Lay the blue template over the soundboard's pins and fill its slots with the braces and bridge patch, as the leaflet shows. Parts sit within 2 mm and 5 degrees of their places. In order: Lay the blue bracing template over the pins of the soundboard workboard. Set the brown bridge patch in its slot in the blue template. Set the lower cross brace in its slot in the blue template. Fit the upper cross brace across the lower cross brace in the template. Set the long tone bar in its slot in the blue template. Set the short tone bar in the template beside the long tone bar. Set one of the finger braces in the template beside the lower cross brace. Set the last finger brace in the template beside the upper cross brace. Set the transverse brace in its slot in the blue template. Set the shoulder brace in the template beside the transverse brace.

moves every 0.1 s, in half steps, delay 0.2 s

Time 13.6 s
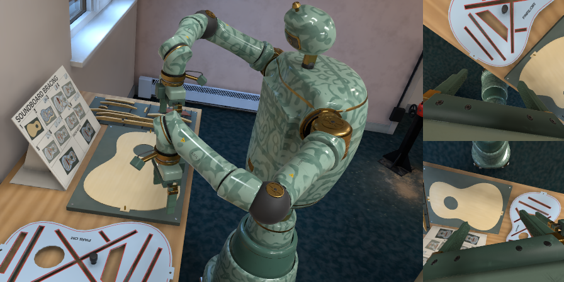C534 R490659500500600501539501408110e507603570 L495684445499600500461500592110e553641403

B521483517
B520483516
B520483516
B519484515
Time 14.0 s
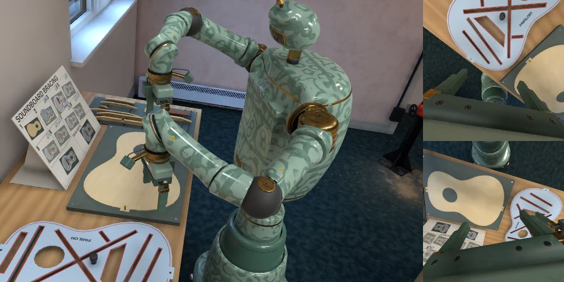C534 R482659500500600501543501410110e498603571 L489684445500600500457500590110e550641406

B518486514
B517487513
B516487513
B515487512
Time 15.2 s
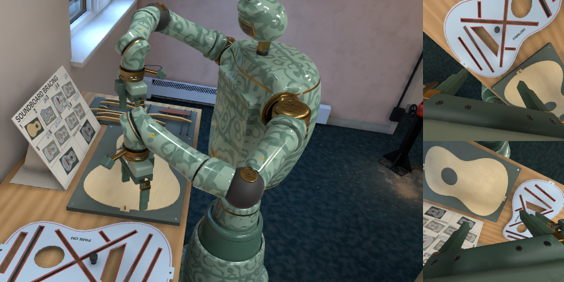C534 R464659499500600501553501415110e471603571 L476684445500600500447500585110e541641412

B505495505
B504496504
B504497503
hold
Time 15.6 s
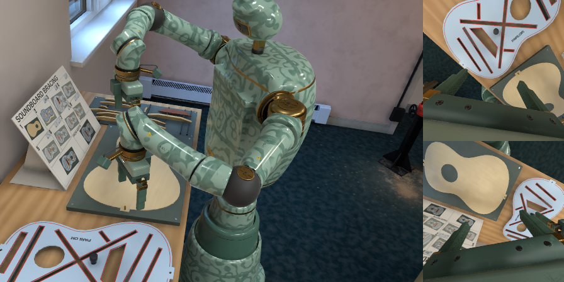C534 R461659499500600501554501416110e466603570 L475684445500600500446500584110e539641414

hold
hold
hold
R500502508500506500500 L498504498500494500500
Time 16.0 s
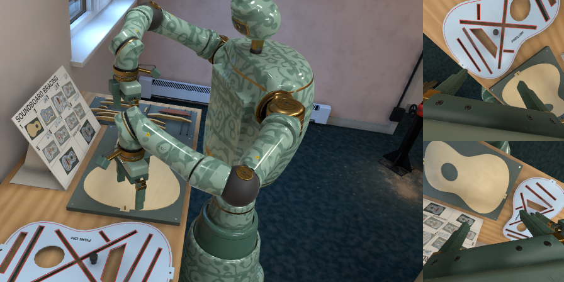C534 R460659498500600501554501416110e465603570 L474684445500600500446500584110e539641414

R499506518502512500500 L494512492500488500500
R498512534502524500500 L487524487500478500500
R498518550504536500500 L481534479500466500500
R497526568504548500500 L475546471500454500500
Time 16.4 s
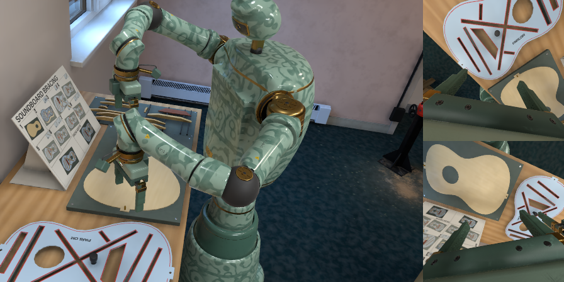C534 R460660501500600502549501413110e465603572 L473686444500600500440500580110e539641414

R496532580506558500500 L468554465498444500500
R496534588508562500500 L466560463498440500500
R496534590508564498500 L466558463500440502500
R498536590506566496500 L470554465500446502500
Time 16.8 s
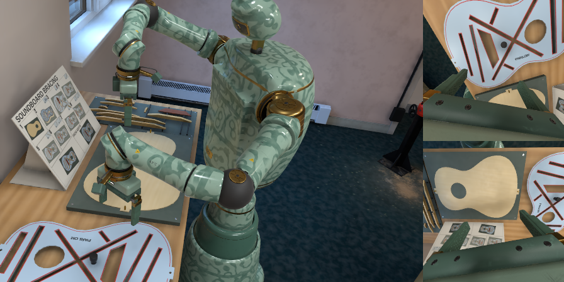C534 R460666516501600505513504401110e461605584 L467697437501600500416501554110e537645415

R498536590506566496500 L475546471498452502500
R496534592506566496500 L479536477498462500500
R498536590506566494500 L483528483498472500500
R498534588506564494500 L489518488498480502500
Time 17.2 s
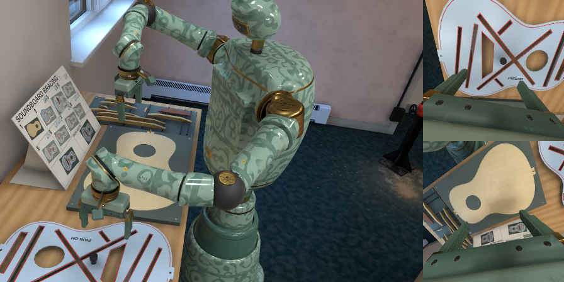C534 R459675538507600507459509409110e458611606 L460709430501600500401501516110e532650420

R498534588506564494500 L496510494500488502500
R498534588504566494500 L498504496
R498536588502566494500
R496536588502566494500
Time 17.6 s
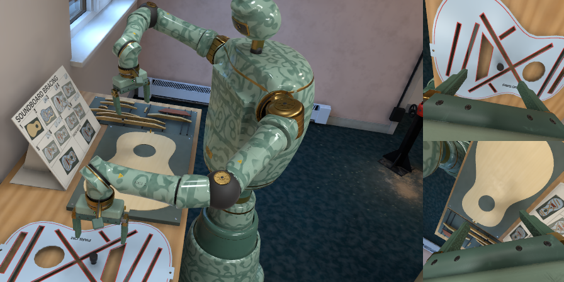C534 R459683557514599504422514440110e461619625 L458711428500600500400500505110e530651421

R496536586502564494500
R498534584502564494500
R498534584500564492500 L502498500
R496534584498564494500
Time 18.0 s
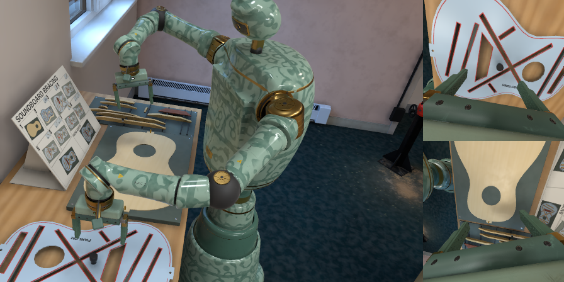C534 R459691576519598496403519484110e471627645 L458711428500600500400500506110e530651421

R494536586498564494500
R494536586498564494500
R494534584498564494500
R494534584496566496500
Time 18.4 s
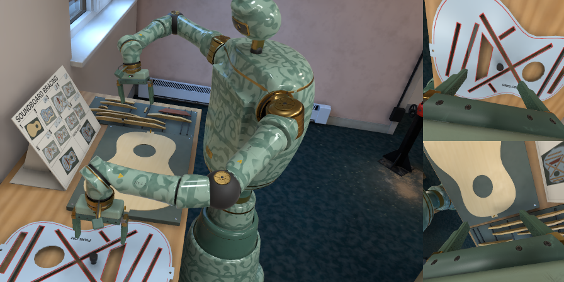C534 R458698594520597485408524531110e488633661 L458711428500600500400500506110e530651421

R494534584496566496500
R494534586496564498500
R494532580496560498500
R491530574496554498500e561508517
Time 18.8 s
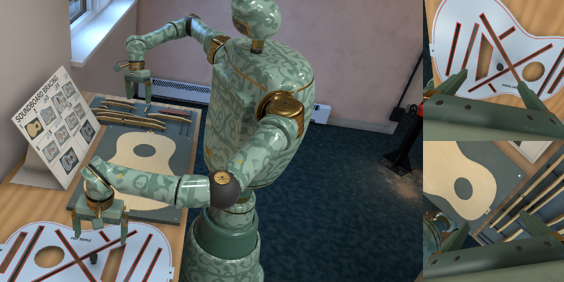C534 R456706612512596473434528570110e505636670 L458711428500600500400500506110e530651421

R493524562496546500500e551510512
R494520550496538500500e540510508
R496514538496530500500
R497510528498520500500
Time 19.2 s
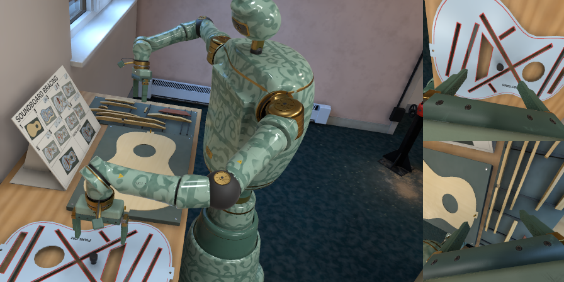C534 R455711625503595468460531586110e514637673 L458711428500600500400500506110e530651421

R499506516500512500500
hold
R500500502
hold
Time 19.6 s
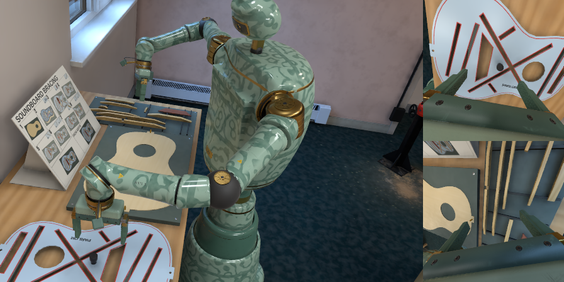C534 R455713630499594466473532591110e519638673 L458711428500600500400500506110e530651421

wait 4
L498508500500498500460
L492522498500498500460
L486540497500500500460
L480554495500500502475
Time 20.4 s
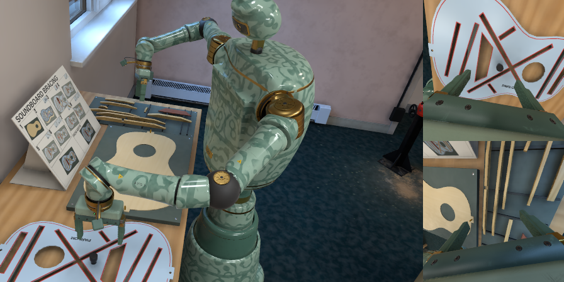C534 R455713630499594467472532591110e519638673 L458714428500600500400500505069e529652422

L482560495
L488558497
L494552498
L498542500
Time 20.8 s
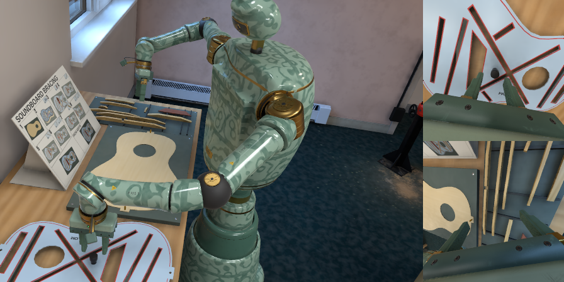C534 R455713630499594467472532591110e519638673 L454726427500600500400500505044e525658427

L500530500
L500518500
L500510500
hold
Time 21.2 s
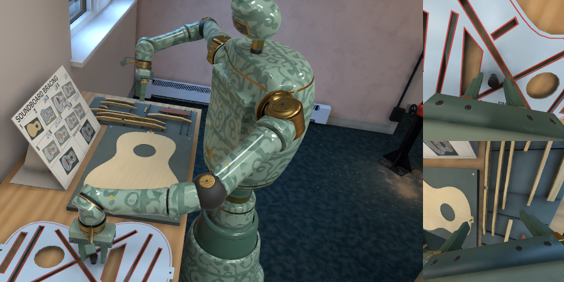C534 R455713630499594467472532591110e519638673 L453733427500600500400500505044e524661430

hold
hold
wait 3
L502498500500500500460
L502498500500500500460
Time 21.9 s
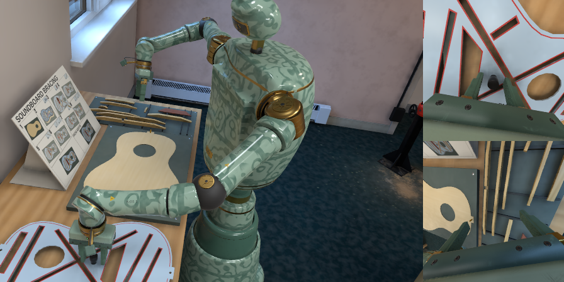C534 R455713630499594467472532591110e519638673 L453734427499600500400499505044e524662430

L500500500500500500472
hold
hold
hold
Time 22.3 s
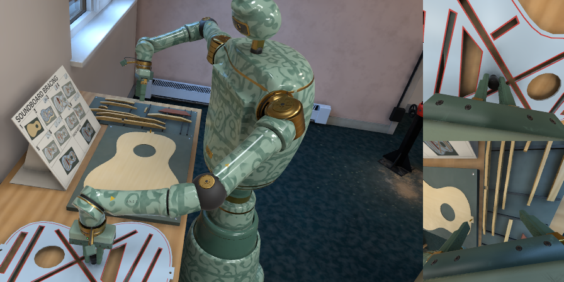C534 R455713630499594467472532591110e519638673 L454733427499600500400499505021e524662430

L500486500
L502468502
L504450508500502500500
L509440518500506500500
L520454537500516500500
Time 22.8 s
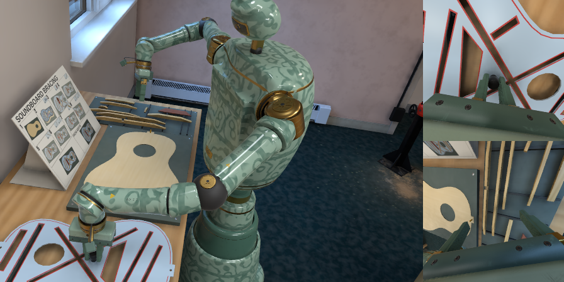C534 R454713630499594467472532591110e519638673 L454730427500600500400500505021e525660429

L533478561500526500500
L546494584500536500500
L553496602502544500500
L553498614502546498500
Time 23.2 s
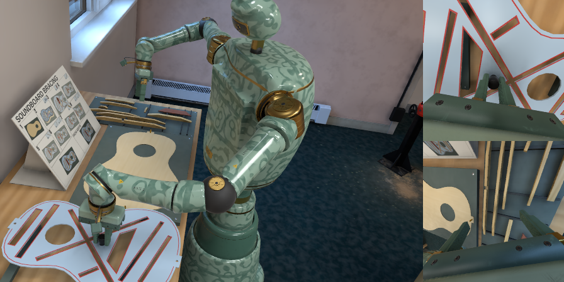C534 R455713630499594467472532591110e519638673 L460722439499600499403499523021e531658423

L545498614502546498500
L535498617502548498500
L525498619502548498500
L515498617500548500500
